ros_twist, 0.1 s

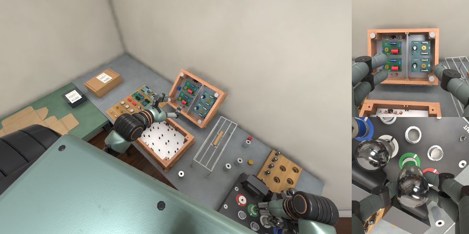R 291 -293 981, -1 3 -100, -39 92 3, 30, tips 0 -23 144, 12 24 146, -12 24 146. L 472 219 1192, 91 -20 -38, -25 -96 -10, 59, tips 0 39 146, 12 -37 147, -12 -37 147. Base. Camera 115 31 1681, 51 24 -83, 43 -90 0

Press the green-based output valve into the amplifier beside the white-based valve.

right_twist: {linear: {x: 0.003, y: -0.002, z: -0.021}, angular: {x: -0.04, y: -0.01, z: 0.01}}
right_gripper: {position: 0.016}
right_thumb: {thumb_x: 0.000, thumb_y: 0.000, thumb_z: 0.000}
right_index: {index_x: 0.000, index_y: 0.000, index_z: 0.000}
right_middle: {middle_x: 0.000, middle_y: 0.000, middle_z: 0.000}
left_twist: {linear: {x: 0.000, y: 0.000, z: 0.000}, angular: {x: 0.00, y: 0.00, z: 0.00}}
left_gripper: {position: 0.059}
left_thumb: {thumb_x: 0.000, thumb_y: 0.000, thumb_z: 0.000}
left_index: {index_x: 0.000, index_y: 0.000, index_z: 0.000}
left_middle: {middle_x: 0.000, middle_y: 0.000, middle_z: 0.000}
cmd_vel: {linear: {x: 0.000, y: 0.000}, angular: {z: 0.00}}
